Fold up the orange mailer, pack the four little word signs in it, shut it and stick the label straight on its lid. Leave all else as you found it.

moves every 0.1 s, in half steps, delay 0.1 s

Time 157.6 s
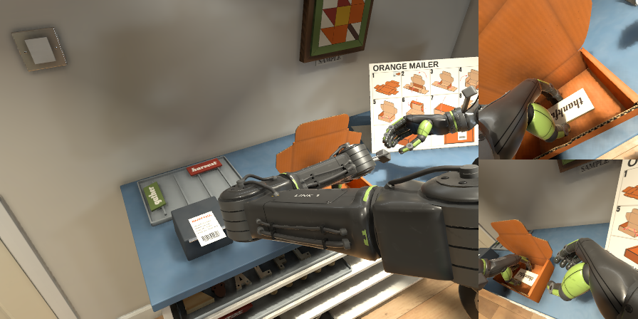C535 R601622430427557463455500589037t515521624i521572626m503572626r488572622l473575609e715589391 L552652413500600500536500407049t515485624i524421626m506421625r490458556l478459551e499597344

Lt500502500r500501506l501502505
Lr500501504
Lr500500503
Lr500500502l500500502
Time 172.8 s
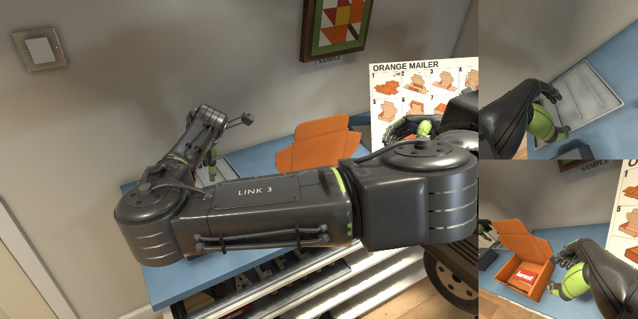C535 R601622430427558463455500589037t515521624i521572626m503572626r488572622l473575609e716575400 L464627417501600500547500412053t515487624i523419626m507419625r490460566l479461560e470574319

L383522507501498502500
L380526499
L383530497
L383530497
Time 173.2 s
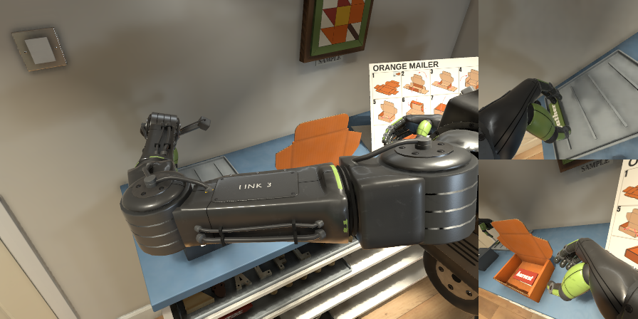C535 R601622430427558463455500589037t515521624i521572626m503572626r488572622l473575609e716575400 L438633418501600500548500412053t515487624i523419626m507419625r490460566l479461560e471575324

L410524497
L459512497
L493502497
hold
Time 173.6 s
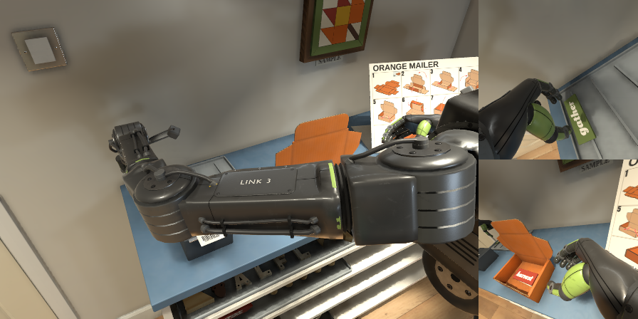C535 R601622430427558463455500589037t515521624i521572626m503572626r488572622l473575609e716575400 L426636417501600500548500412053t515487624i523419626m507419625r490460566l479461560e472577330

hold
hold
hold
L504498502
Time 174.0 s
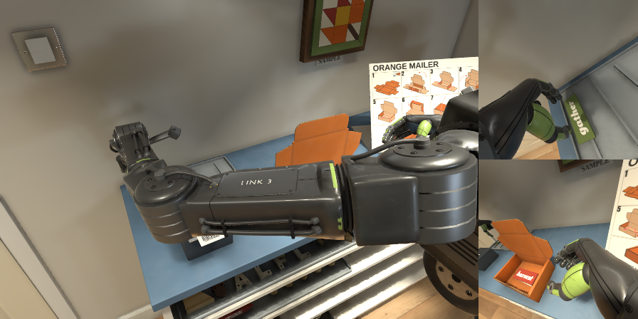C535 R601622430427558463455500589037t515521624i521572626m503572626r488572622l473575609e716575400 L427636417500600500548500412053t515487624i523419626m507419625r490460566l479461560e472577330

hold
hold
hold
Lt499510501i497492500m497504501
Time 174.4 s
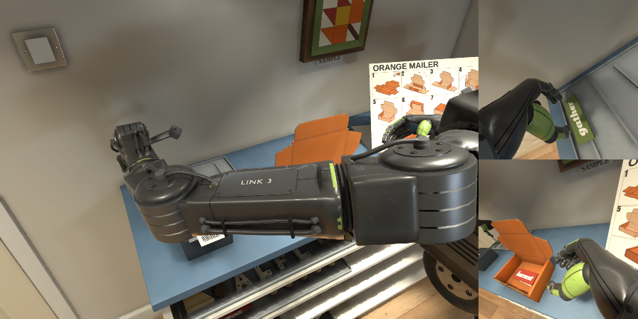C535 R601622430427558463455500589037t515521624i521572626m503572626r488572622l473575609e716575400 L427636418500600500548500412053t515487624i523419626m507419625r490460566l479461560e472577330

Lt498508501
Lt498510500i498492499m498507498
Lt498511499i500492499m500507498
Lt498510499i501492499m500507498
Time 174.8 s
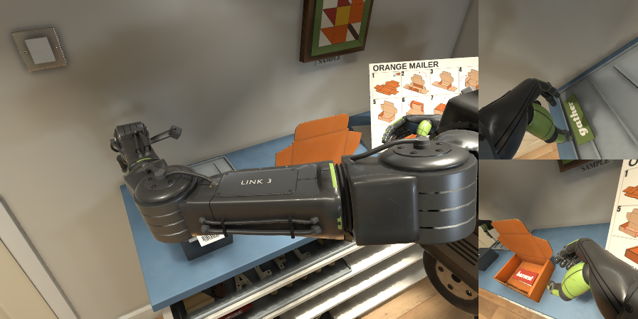C535 R601622430427558463455500589037t515521624i521572626m503572626r488572622l473575609e716575400 L427636418500600500548500412067t512500625i521408625m504426624r490460566l479461560e472577330

Lt499510499i501492499m500507498
Lt499510498i501493499m500507498
Lt499511496i500494499m501507497
Li500496499m501507497
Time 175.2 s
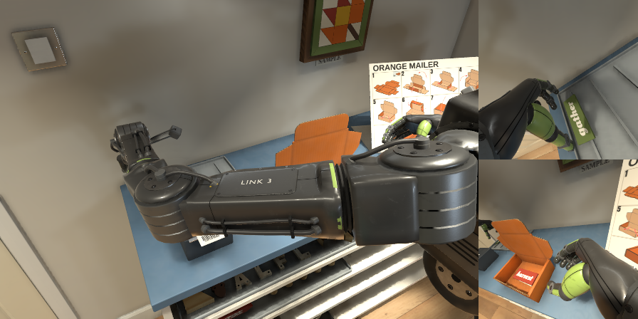C535 R601622430427558463455500589037t515521624i521572626m503572626r488572622l473575609e716575400 L427636418500600500548500412081t511513622i522398624m504435622r490460566l479461560e472577330

Li500496499m500507497
Lt500501500m500507497
Lt500499501m500506497
Lt500499500i500498500m500506496
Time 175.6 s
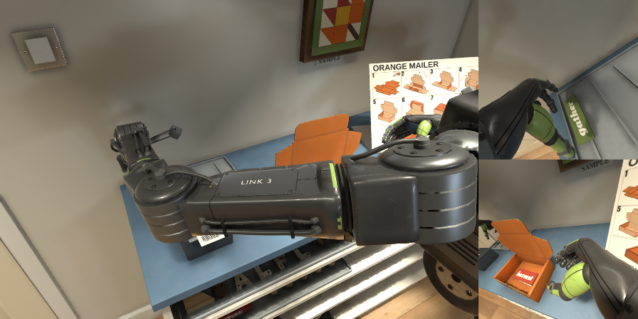C535 R601622430427558463455500589037t515521624i521572626m503572626r488572622l473575609e716575400 L427636418500600500548500412083t510517621i522395623m505444618r490460566l479461560e472577330

Lt500501500m500506496
Li500498500m500506496
L500496497t500501500i500497499m500506496
Li500496499m500506496
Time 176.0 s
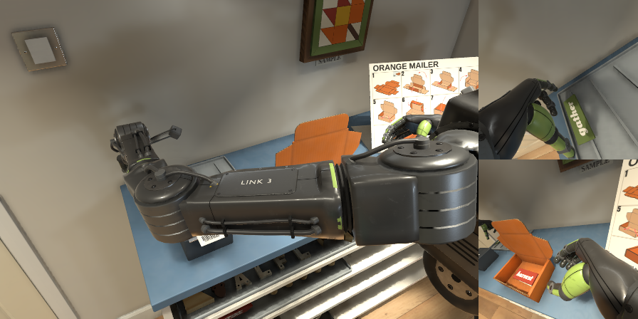C535 R601622430427558463455500589037t515521624i521572626m503572626r488572622l473575609e716575400 L427636418500600500548500412081t510518620i522392623m505452613r490460566l479461560e472577330

Li500496499m501505496
Li500496499m501505496
Li500496498m501505495
L503510498500496500500m501505495
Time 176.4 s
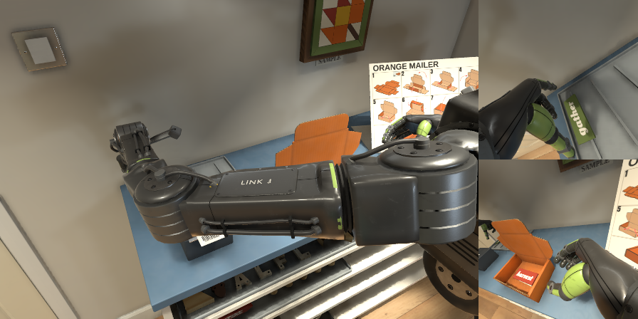C535 R601622430427558463455500589037t515521624i521572626m503572626r488572622l473575609e716575400 L427636418500600500548500412080t510518620i522386621m506459607r490460566l479461560e472577330

L508532497500490500500m500505495
L508546497500490500500m500504495
L506548498m500504495
L502538499m500504495
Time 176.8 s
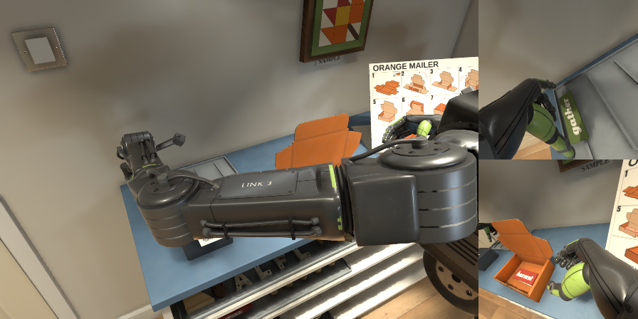C535 R601622430427558463455500589037t515521624i521572626m503572626r488572622l473575609e716575400 L428645417500600500552500415079t510518620i522384620m506465600r490460566l479461560e473581330

L500526497m500504495
L502514499m500504495
L502504499m500503495
Lm500503495
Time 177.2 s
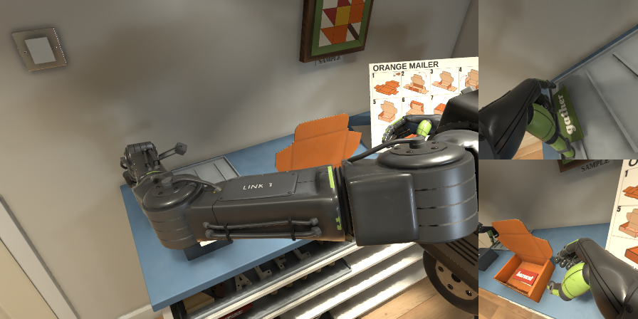C535 R601622430427558463455500589037t515521624i521572626m503572626r488572622l473575609e716575400 L428649417500600500552500415076t510518620i522384620m506470594r490460566l479461560e474583331

Lm500502496
Lm500501497
L500500497
L500508497m500500498
